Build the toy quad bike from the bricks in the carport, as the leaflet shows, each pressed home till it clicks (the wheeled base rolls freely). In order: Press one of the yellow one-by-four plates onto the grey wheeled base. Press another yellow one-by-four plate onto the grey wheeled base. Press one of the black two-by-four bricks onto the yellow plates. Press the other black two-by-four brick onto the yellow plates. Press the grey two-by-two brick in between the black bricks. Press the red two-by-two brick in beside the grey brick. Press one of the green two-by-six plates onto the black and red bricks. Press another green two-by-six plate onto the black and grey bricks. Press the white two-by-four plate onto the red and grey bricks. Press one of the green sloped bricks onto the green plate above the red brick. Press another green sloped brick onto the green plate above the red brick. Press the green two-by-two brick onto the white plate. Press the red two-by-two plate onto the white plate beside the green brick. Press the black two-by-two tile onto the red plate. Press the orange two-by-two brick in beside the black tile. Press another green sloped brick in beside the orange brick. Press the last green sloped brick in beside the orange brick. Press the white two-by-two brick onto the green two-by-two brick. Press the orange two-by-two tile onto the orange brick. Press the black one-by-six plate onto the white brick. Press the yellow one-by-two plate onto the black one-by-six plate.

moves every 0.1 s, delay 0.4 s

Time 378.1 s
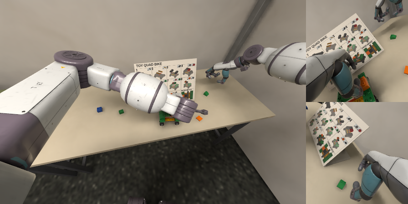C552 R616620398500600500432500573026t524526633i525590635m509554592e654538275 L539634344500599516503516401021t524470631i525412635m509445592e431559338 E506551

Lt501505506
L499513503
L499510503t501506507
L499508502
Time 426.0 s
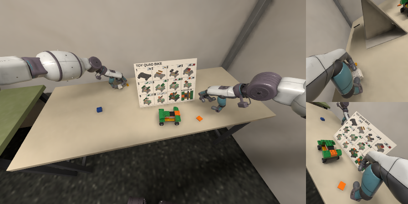C552 R585620340500600500442500581026t524526633i525590635m509554593e671534236 L435647412500600500413500451013t524466633i526420635m509445579e368545309 E506551

R500500500 L503455494500501500500e491475491
L507458486500502500500e489477488
L513466474501504500500
L518475463501505500500
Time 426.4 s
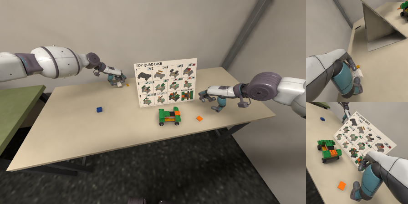C552 R585620340500600500442500581026t524526633i525590635m509554593e671534235 L435639411500600500413500451013t524466633i526420635m509445579e367541307 E506551

L522487454501507501500
L524491451502507501500e483490479
L525497449502507500500e486490482
L527499449502507500500
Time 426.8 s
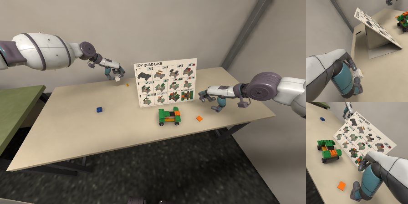C552 R585620341500600500442499581026t524526633i525590635m509554593e671534236 L438623406500600502412501453013t524466633i526420635m509445579e362532303 E506551

L530500450502508500500
L533501453501508500500
L537501457501507501500
L541500461501507501500e504500506
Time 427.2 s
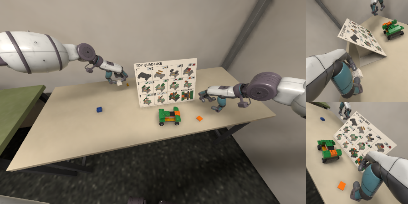C552 R585620340500600500442500581026t524526633i525590635m509554593e671534235 L447618387499600505408501461013t524466633i526420635m509445579e355527294 E506551

Re499497502 L546500464502507500500
L548501468502507500500
L551499473502506500500
L552502475501506501500
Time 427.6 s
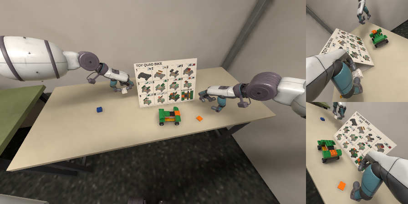C552 R585620341500600500442500581026t524526633i525590635m509554593e671534236 L460618367499600509404501471013t524466633i526420635m509445579e353526291 E506551

L554500478501506501500
L554500479502506501500e536492534
L554500480502506500500e537493533
L553500480502506500500e539497532
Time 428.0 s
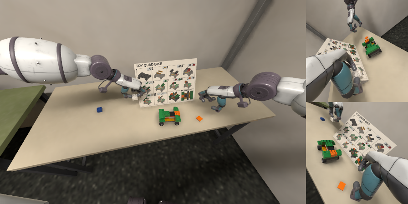C552 R585620341500600500442500581026t524526633i525590635m509554593e671533236 L479619354498599512402501480013t524466633i526420635m509445579e359524298 E506551

L553502480502506500500e542503532
Re500502499 L552506480502505500500e543507530
L545514483501504500500
L535521487501504500500
